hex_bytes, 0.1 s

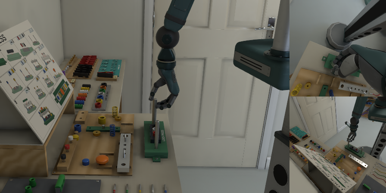R 51 449 1084, -57 80 20, 75 60 -26, 18, tips 15 29 124, 24 61 126, 6 63 126. Base. Camera 558, 1 37 93, 100 -3 0

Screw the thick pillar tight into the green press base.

7FD7FA8037FF8E0926FA88008008007FC7F37FC8027EC7F7800800800
